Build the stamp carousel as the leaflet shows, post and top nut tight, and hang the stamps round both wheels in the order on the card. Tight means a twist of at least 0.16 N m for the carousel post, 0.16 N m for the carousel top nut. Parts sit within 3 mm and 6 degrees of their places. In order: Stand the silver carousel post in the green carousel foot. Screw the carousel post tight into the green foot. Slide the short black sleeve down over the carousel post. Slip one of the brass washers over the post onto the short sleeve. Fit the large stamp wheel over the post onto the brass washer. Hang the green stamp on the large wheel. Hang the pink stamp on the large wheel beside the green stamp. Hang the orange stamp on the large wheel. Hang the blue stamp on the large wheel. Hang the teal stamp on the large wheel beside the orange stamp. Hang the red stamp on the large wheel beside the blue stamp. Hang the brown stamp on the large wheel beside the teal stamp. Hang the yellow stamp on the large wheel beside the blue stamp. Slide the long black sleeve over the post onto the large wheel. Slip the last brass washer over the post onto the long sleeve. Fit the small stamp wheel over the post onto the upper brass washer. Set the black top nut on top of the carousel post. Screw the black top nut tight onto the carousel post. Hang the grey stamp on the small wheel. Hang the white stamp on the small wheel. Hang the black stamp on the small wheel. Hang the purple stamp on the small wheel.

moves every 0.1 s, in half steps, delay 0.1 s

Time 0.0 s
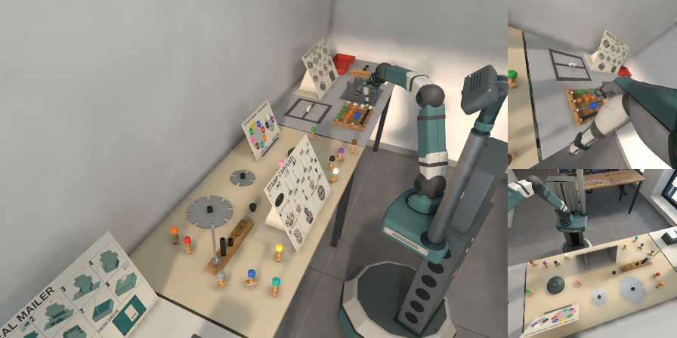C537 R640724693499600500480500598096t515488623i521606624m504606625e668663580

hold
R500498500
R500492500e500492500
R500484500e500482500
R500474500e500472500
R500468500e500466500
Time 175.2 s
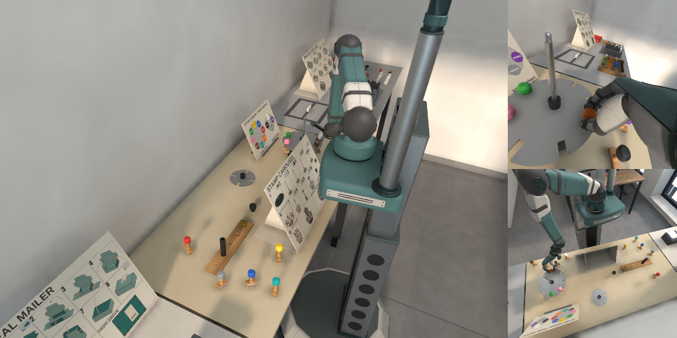C537 R577756640460588525551499586019t515528624i524561626m507564625e585623600

R458500470498490500500
R456500476500488500500
R462504484500490500500
R470508490500492500500
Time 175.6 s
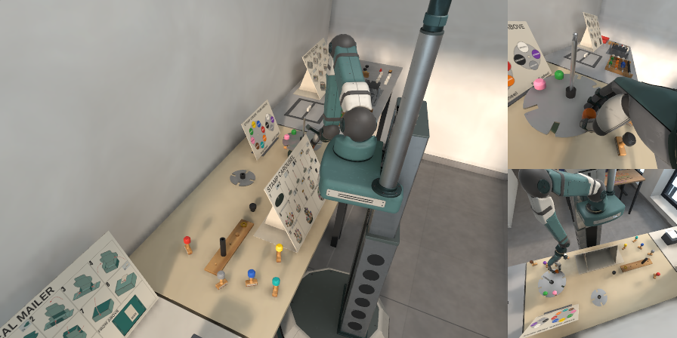C537 R569756635459588522545499589019t515528624i524561626m507564625e580623600

R482508496
R490508498
hold
hold
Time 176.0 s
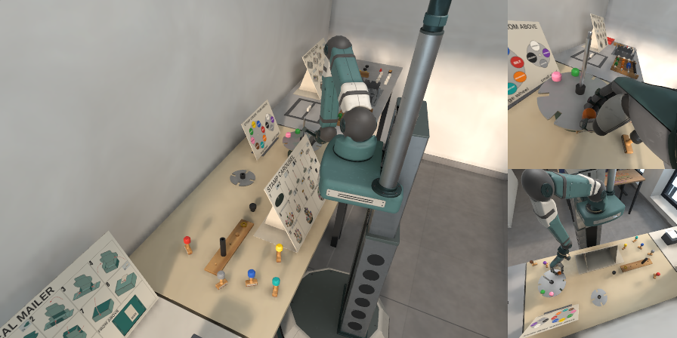C537 R566758634458588520543499590019t515528624i524561626m507564625e578625601

R500500500
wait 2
Rt501506499i499497499m500497499
Rt500501500i500499500m500499500
Rt500498500i500502500m500502500
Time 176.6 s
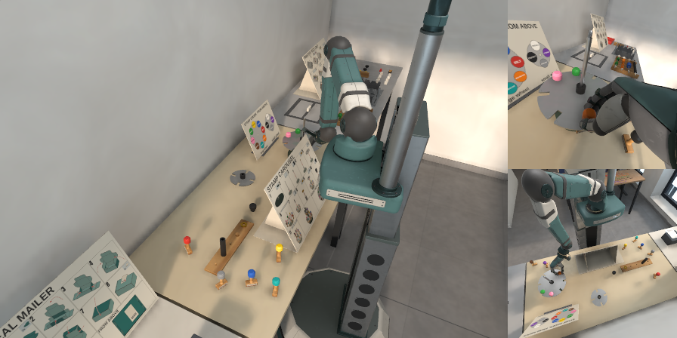C537 R566758634458588520543499590020t515527625i524561626m507564625e578625601

Rt500496500i500504500m500505500
Rt500493500i500512500m500509500
Ri500510500m500509500
Rt500498500i500506500
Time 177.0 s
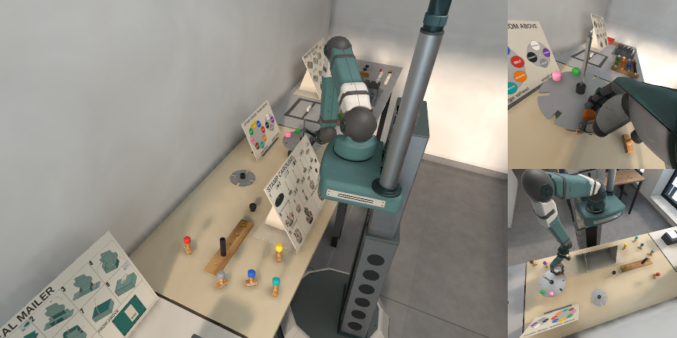C537 R566758634458588520543499590033t515522625i524569626m507570625e578625601

Rm500504500
hold
Rm499501500
Rm499499500
hold
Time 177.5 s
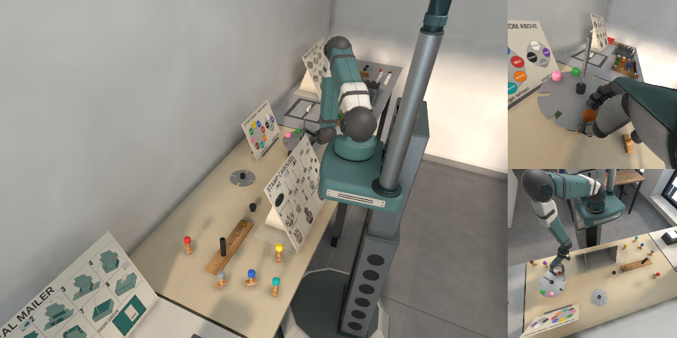C537 R566758634458588520543499590038t515521625i524572626m506575625e578625601

Rt500501500m500498500
hold
R500496498m500498500
R502490498
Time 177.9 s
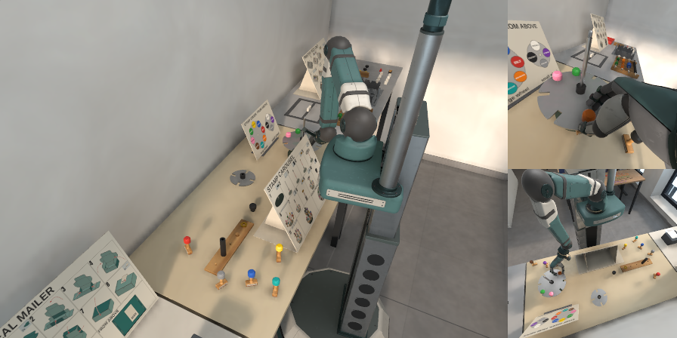C537 R566758634458588520543499590036t515522625i524572626m506573625e578625600

R506476498500502500500
R508460496
R508440490t500495499i500504499m500504500
R504424482
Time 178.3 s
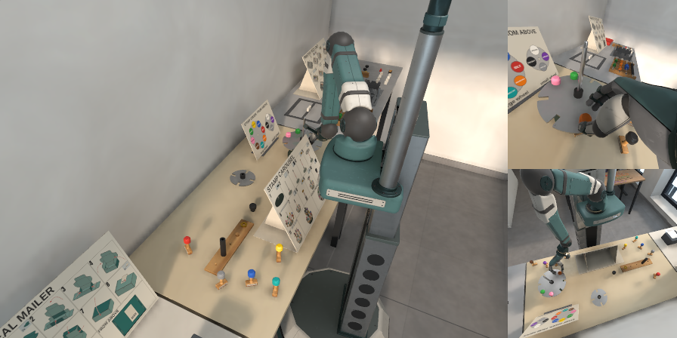C537 R567750633458588521544499590037t515521625i524573626m506573625e579617596

R492414474498494498500t500496500i500503500
R472410470498486494500
R446418468498476492500
R418430468500466490500
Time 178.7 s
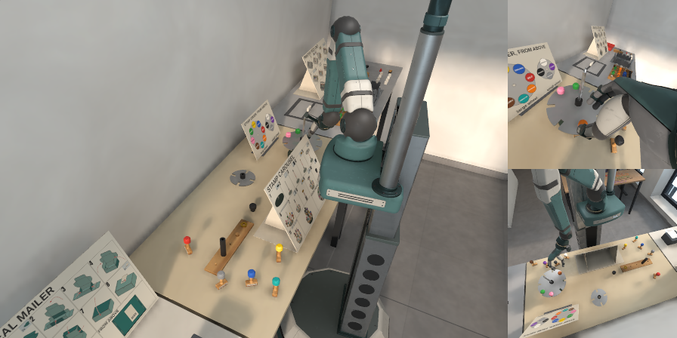C537 R562732627460590517536499593044t515517624i524576625m506576625e578599582

R394444464500458490500
R376460456500454488500
R370474444500450488500
R368484434500450490500
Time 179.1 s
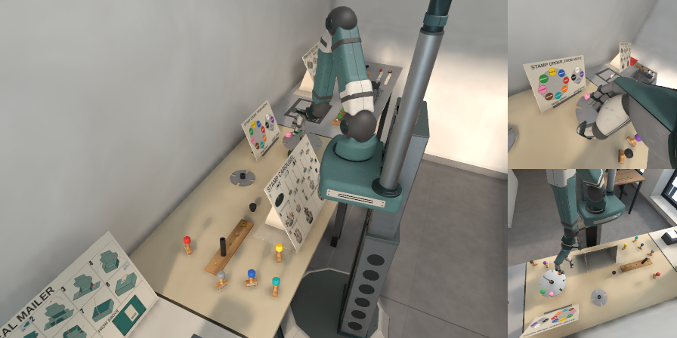C537 R541724618464593505505497600044t515517625i524576626m506576625e568591569

R370490422500450492500
R376496412500450492500
R382500402502450494500
R388502394502452496500
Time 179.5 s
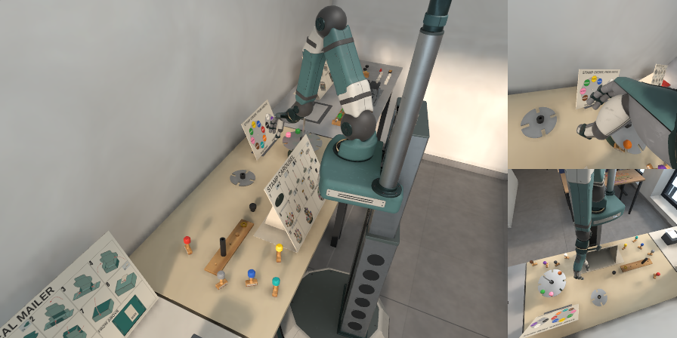C537 R517722601471596494470496595044t515517625i524576626m506576625e558589560

R398502386502452496500
R406504380502452496500
R414506372502452496500
R422506366502452496500
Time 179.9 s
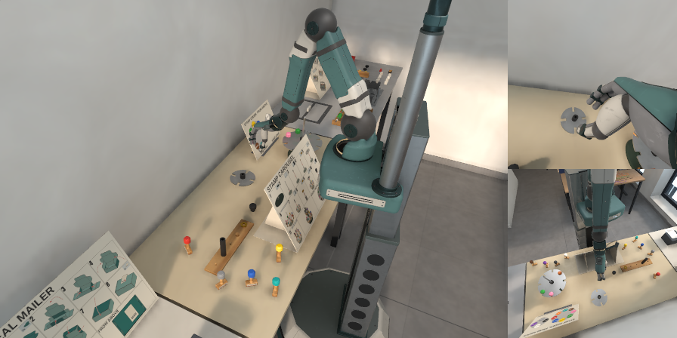C537 R499723578478597488441496580044t515517625i524576626m506576625e549589551

R432508360502452496500
R444508356504452498500
R454510354504452498500
R464510350504452498500
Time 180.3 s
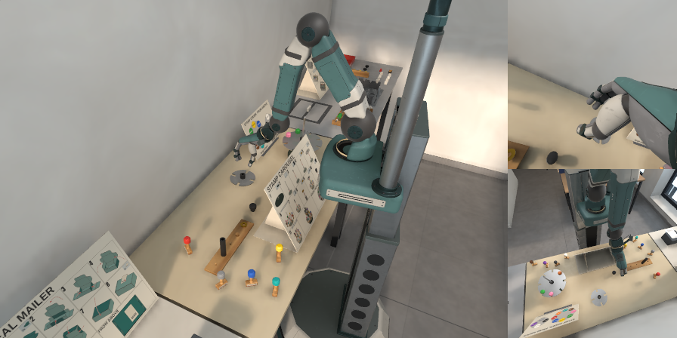C537 R488724551485598485417496556044t515517625i524576626m506576625e542589539

R476512348504452496500
R488514346504452498500
R499516346504452498500
R512518346504450498500
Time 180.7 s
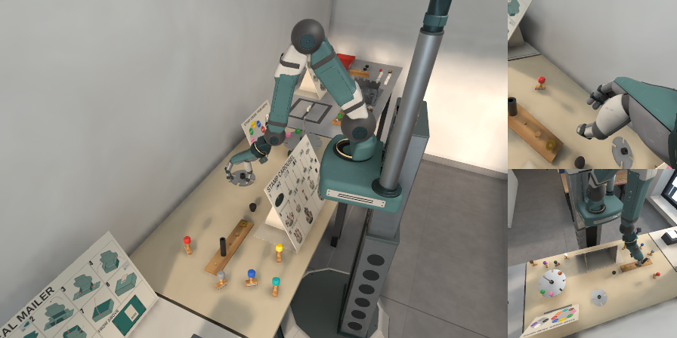C537 R486727523493599485403496525044t515517625i524576626m506576625e538591526

R524522348506450498500
R536526352506448498500
R548532358508448498500
R558536364508448500500
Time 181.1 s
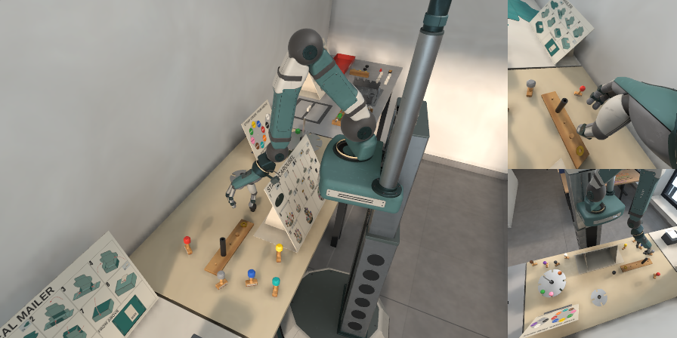C537 R492732495499599489401498489044t515517625i524576626m506576625e535594511

R560544374508450500500
R554550384508452500500
R534558390508456502500
R510566394506462502500
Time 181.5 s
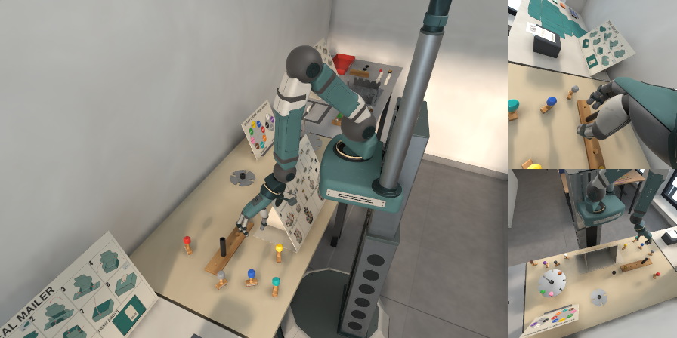C537 R502741473501600496410499457044t515517625i524576626m506576625e532601494

R494570406506472502500
R486570420504478500500
R486558444502486500500
R492540466500492502500
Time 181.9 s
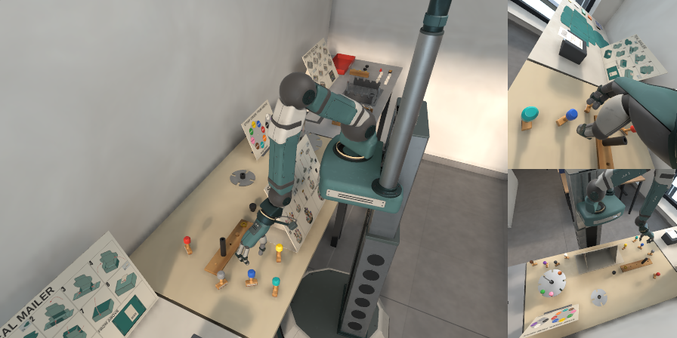C537 R499756456501600500418501442044t515517625i524576626m506576625e528614482

R498522484
R500510494
R500504498500500500500
hold
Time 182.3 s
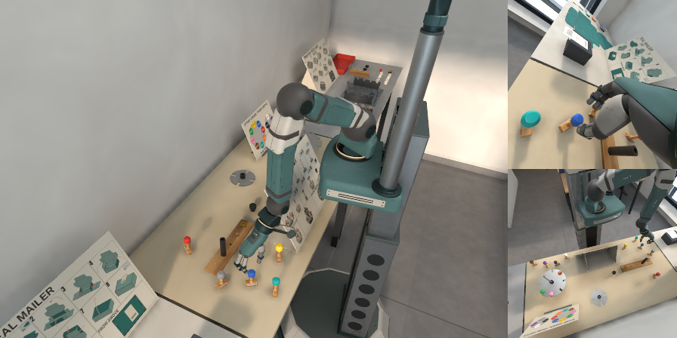C537 R499758455500600500419500441044t515517625i524576626m506576625e527617480

hold
hold
R502506500
R502514502
R500526502
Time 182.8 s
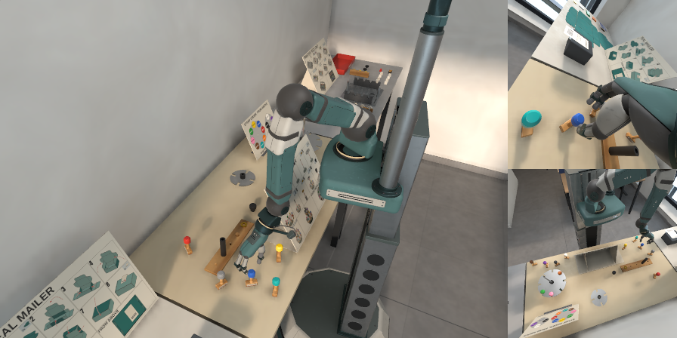C537 R499759455500600500419500441044t515517625i524576626m506576625e526619480

R500534502
R500538500
R500534500t500506500i500494500m500495500
R500524500
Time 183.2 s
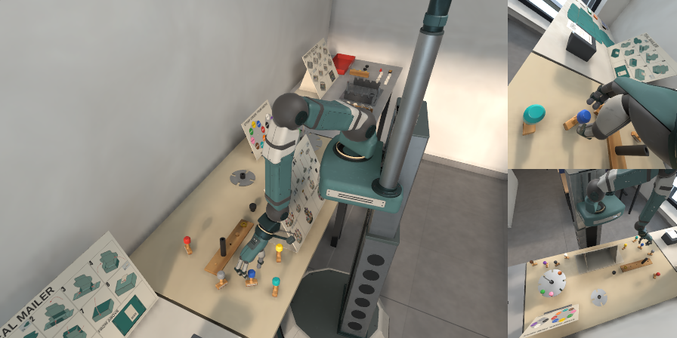C537 R499766455500600500419500441042t515518625i524575626m506575625e524625478

R500514500t500506500i500494500m500495500
Rt500505500i500494500m500495500
Rt500505500i500494500m500495500
Rt500505500i500494500m500495500
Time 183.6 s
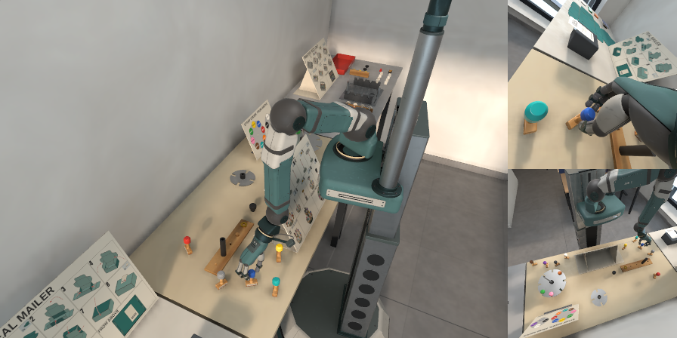C537 R499768455500600500419500441027t515525625i524566626m506568625e523627477

Rt500505500i499494500m501495500
Rt500505500i499494500m501495500
Rt500502500i500498500m500499500
Rt500506498i500497499m500499499
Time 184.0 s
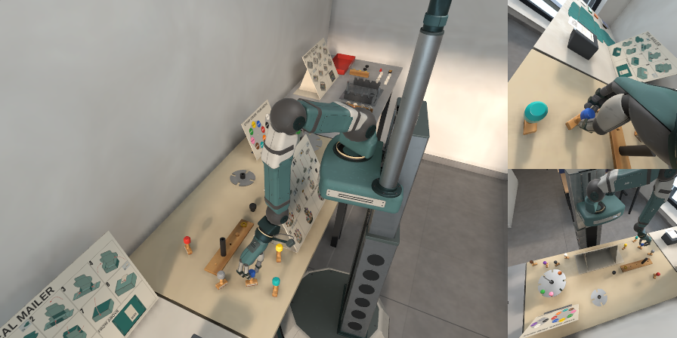C537 R499768455500600500419500441021t515527625i524562626m507565626e523627477

Rt501510497i499496498m499497498
Rt501512497i499494498m500495498
Rt501511497
Rt501511497i499493498
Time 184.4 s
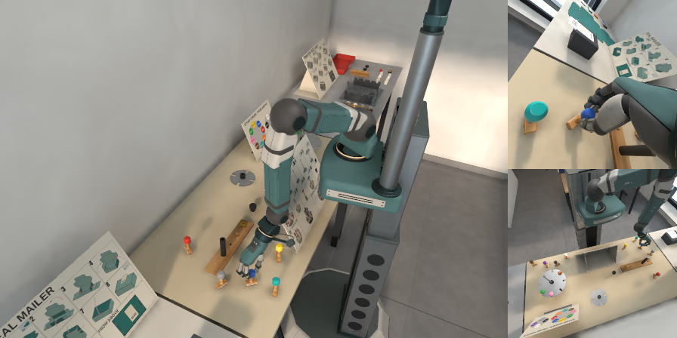C537 R499768455500600500419500441020t515529624i524562626m507565625e523627477

Rm500495498
hold
hold
R500492502
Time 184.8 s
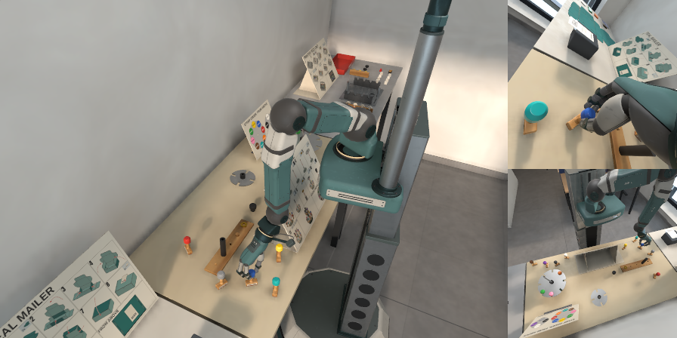C537 R499768455500600500419500441020t515529624i524562626m507565625e523627477

R500480502
R500464500
R498448500
R496432506500502500500
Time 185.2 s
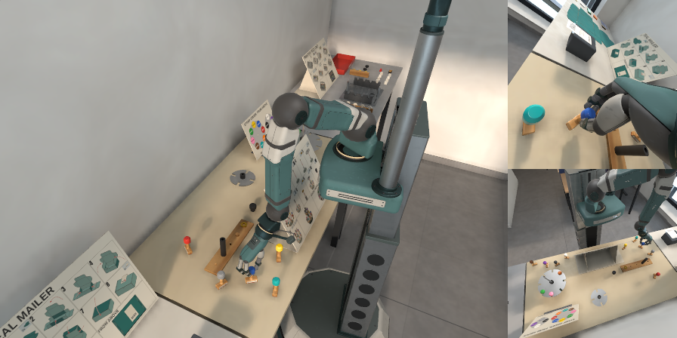C537 R499761455500600500419500441020t515529624i524562626m507565625e525621479

R494420520500506500500
R500414544500510500500
R510414568500514500500
R512422586500518500500
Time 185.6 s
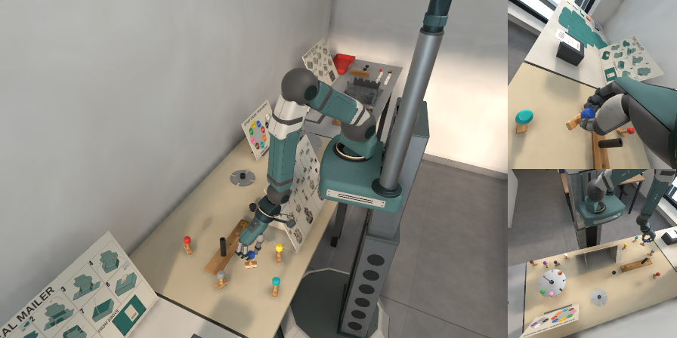C537 R499744463500600500415500447020t515529624i524562626m507565625e532605489

R508430598500522500500
R490438604502526498500
R470442610502532498500
R454448620502536500500
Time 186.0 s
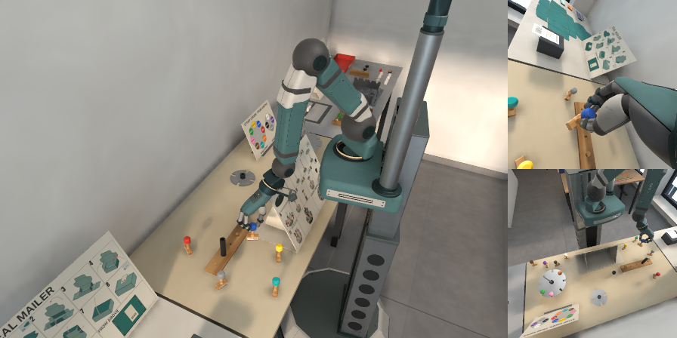C537 R497730486500600499406500466020t515529624i524562626m507565625e539592504

R448454632502540500500
R454460642502542500500
R462466648502542500500
R476472654502542500500
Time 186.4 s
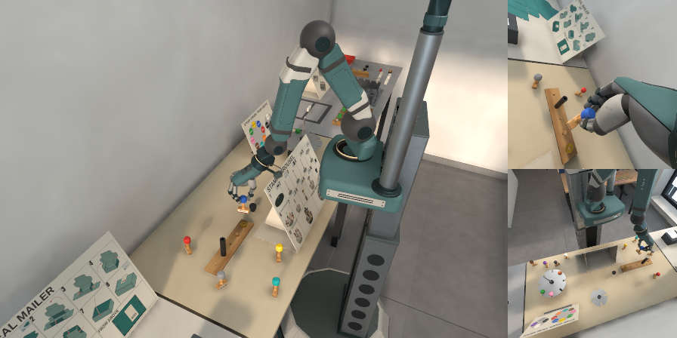C537 R489722509500600499400500490020t515529624i524562626m507565625e545586519

R488476656502544500500
R503480658502544500500
R515482658502544500500t502511497
R526484656502542500500
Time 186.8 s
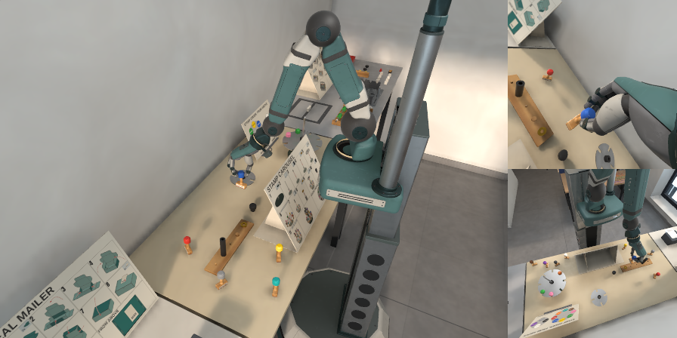C537 R489718539500600499402501521020t515529624i524562626m507565625e550584531

R538484654502542500500
R550486652502544500500
R562488648502544500500
R574490644502544500500
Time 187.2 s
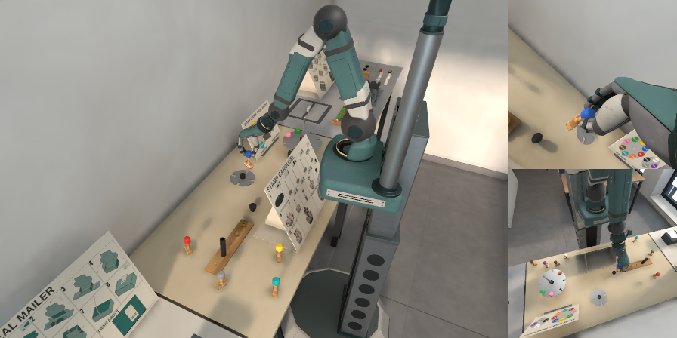C537 R498715567500600499413500549020t516529624i524562626m507565625e557582539

R584490638502544498500
R594490630502544498500
R602490624502542500500
R614492614502544500500
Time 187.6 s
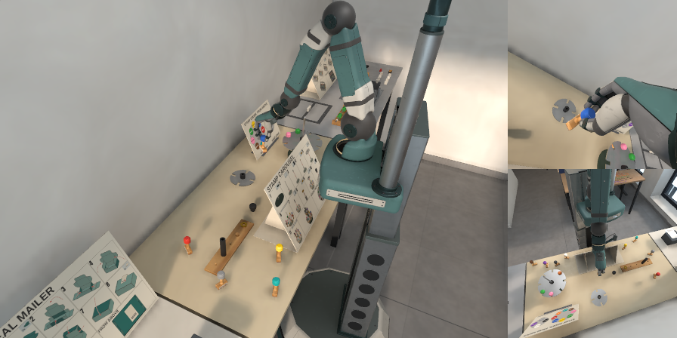C537 R515713592500600499431500573020t516529624i524562626m507565625e565581546

R622492606502544498500
R630494596502542498500
R634494588502542498500
R642496576502544498500
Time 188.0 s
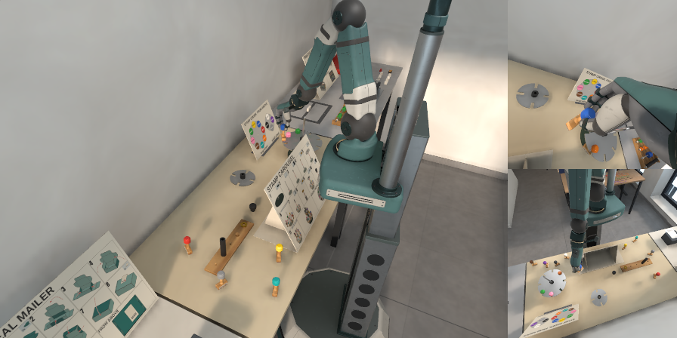C537 R539711610499600499456500590020t516529624i524562626m507565625e573580550

R646498566502544498500
R644504556502542498500
R636510556500538498500
R622518566500534498500
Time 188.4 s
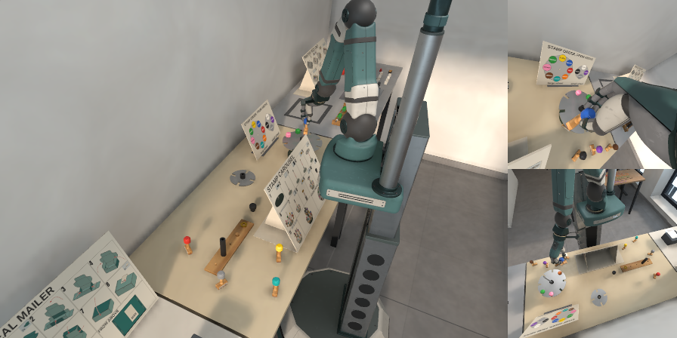C537 R565712622499600499483500599020t516529624i524562626m507565625e581581554

R606526582500528498500
R592536602502524498500
R582548616502518498500
R572564614502514498500
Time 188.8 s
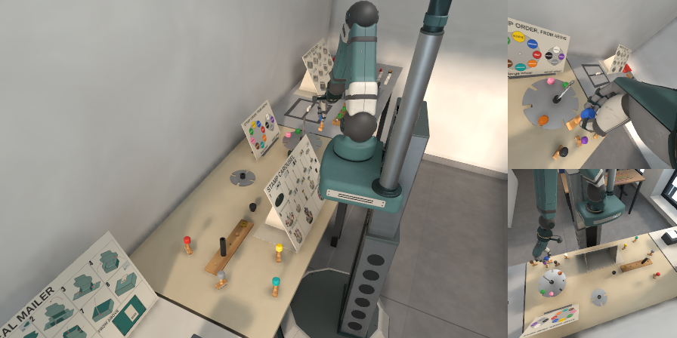C537 R583719640499600499501501600020t516529624i524562626m507565625e587589569

R562582606502512498500
R550600584502510500500
R536610562502506500500
R522608536502504500500
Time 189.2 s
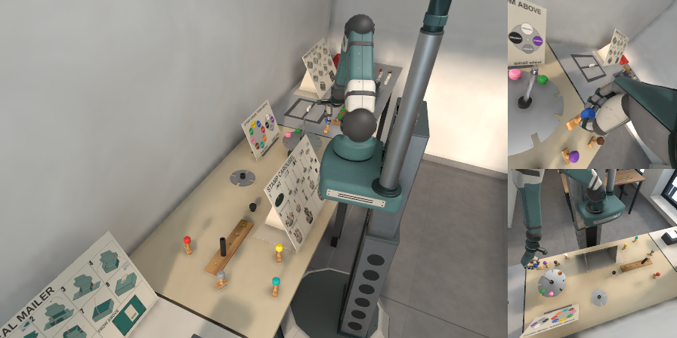C537 R592737658500600499508501600020t516529624i524562626m507565625e591606589

R512596518
R506568506
R504542502
R502520500
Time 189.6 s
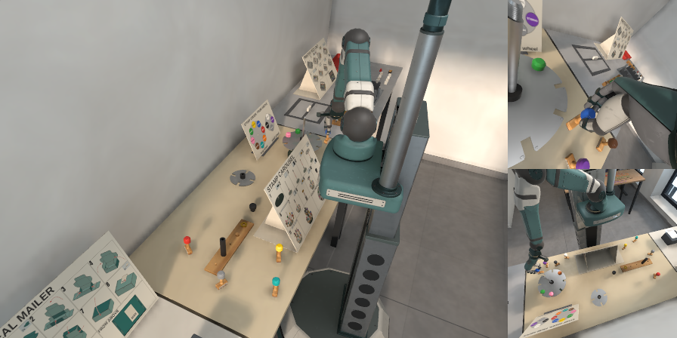C537 R594752660500600499508501600020t516529624i524562626m507565625e593618597

hold
hold
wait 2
R492506498502498498500
R484510496502494498500
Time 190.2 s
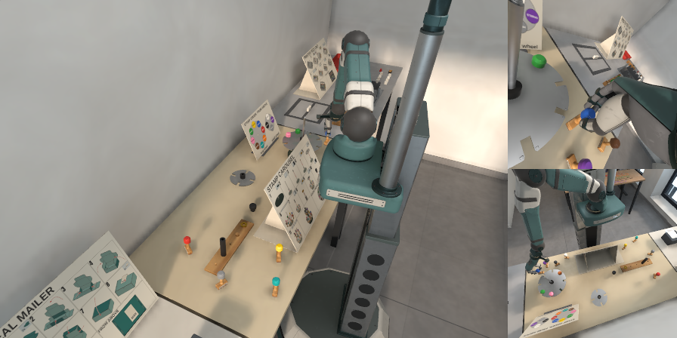C537 R594753660500600500508500600020t516529624i524562626m507565625e592619598

R472514492504492498500
R462514490504490498500
R458510490502490500500
R462504492500492500500
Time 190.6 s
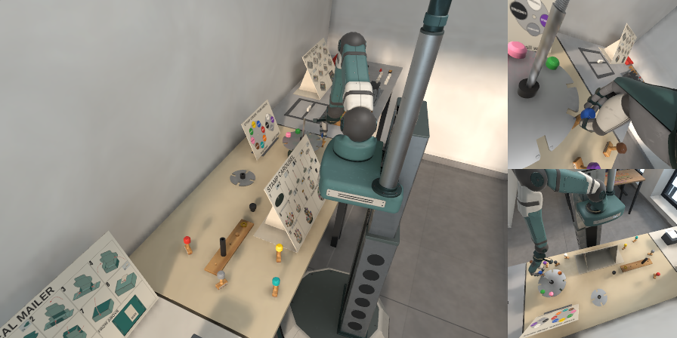C537 R587756659501600502501498600020t516529624i524562626m507565625e589621599

R466500492500494500500
R472500490500494500500
R482500482
R490500472
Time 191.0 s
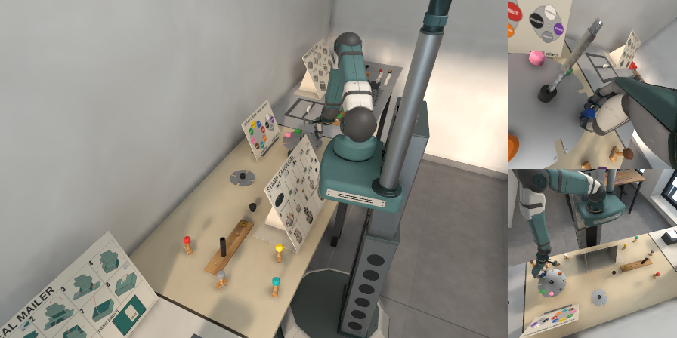C537 R582756656501600502497498600019t516529624i524562626m507565625e586620599

R494498460
R494500454500498500500
R494504458
R492508468
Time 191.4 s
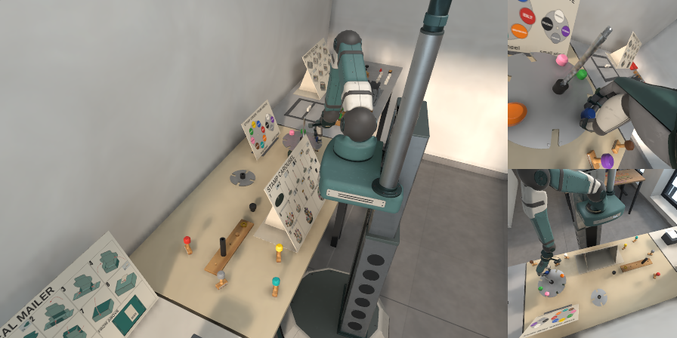C537 R581756648501600503496497600019t516529624i524562626m507565625e585618598

R494508482
R498508492
R500506498
hold
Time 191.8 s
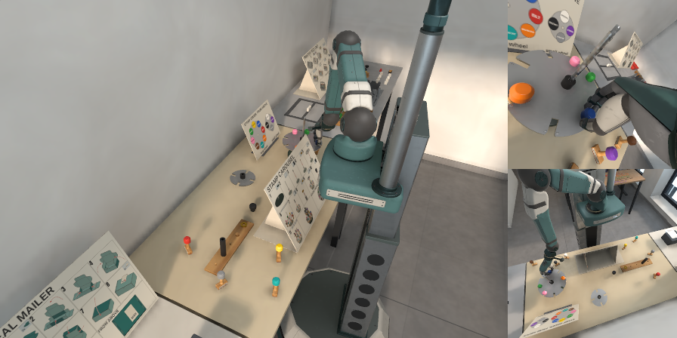C537 R580758646501600502496498600019t516529624i524562626m507565625e585619598

hold
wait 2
Rt501505499i499497499m499497499
Rt499500500i500499500m500499500
Rt500498500i500502500m500502500
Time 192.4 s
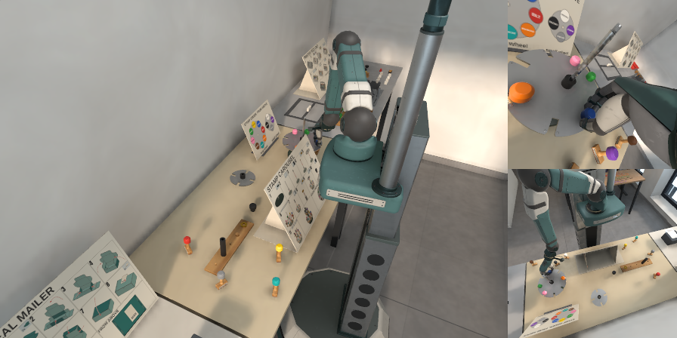C537 R580758646501600502496498600021t516528624i524562626m506565625e585619598

Rt500496500i500504500m501505500
Rt500494500i500511500m500508500
Ri500509500m500506500
Rt500497500i499505500m500502500
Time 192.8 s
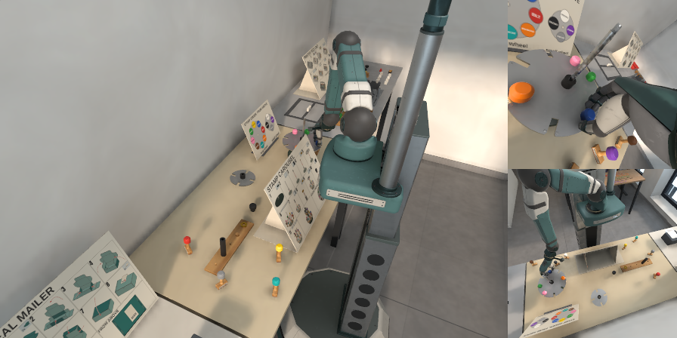C537 R580758646501600502496498600035t516522625i525572626m507572625e585619598

hold
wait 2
R498492500i500499500
R498480500
R500462498
